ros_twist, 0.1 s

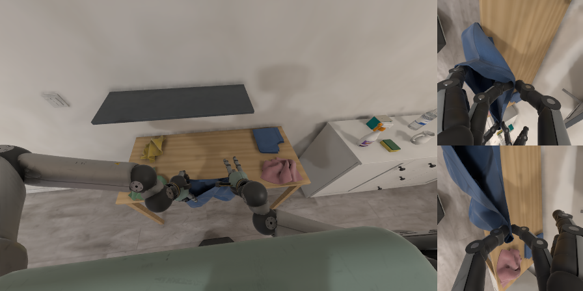R 415 -93 260, 62 17 -77, 78 -6 62, 0, tips 0 -10 146, 23 78 145, 0 6 148, -23 87 142. L 413 103 261, 55 -20 -81, 83 10 54, 0, tips 0 16 145, 23 -77 146, 0 0 145, -23 -87 142. Base. Head -6 52. Camera 128 -7 879, 61 -6 -79, -10 -99 0

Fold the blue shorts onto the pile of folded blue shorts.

right_twist: {linear: {x: -0.005, y: -0.006, z: -0.052}, angular: {x: 0.00, y: 0.00, z: 0.00}}
right_gripper: {position: 0.000}
right_thumb: {thumb_x: 0.000, thumb_y: 0.000, thumb_z: 0.000}
right_index: {index_x: 0.000, index_y: 0.000, index_z: 0.000}
right_middle: {middle_x: 0.000, middle_y: 0.000, middle_z: 0.000}
right_ring: {ring_x: 0.000, ring_y: 0.000, ring_z: 0.000}
left_twist: {linear: {x: -0.009, y: -0.004, z: -0.049}, angular: {x: 0.00, y: 0.00, z: 0.00}}
left_gripper: {position: 0.000}
left_thumb: {thumb_x: 0.000, thumb_y: 0.000, thumb_z: 0.000}
left_index: {index_x: 0.000, index_y: 0.000, index_z: 0.000}
left_middle: {middle_x: 0.000, middle_y: 0.000, middle_z: 0.000}
left_ring: {ring_x: 0.000, ring_y: 0.000, ring_z: 0.000}
cmd_vel: {linear: {x: 0.000, y: 0.000}, angular: {z: 0.00}}
head: {pan: 0.00, tilt: 0.00}
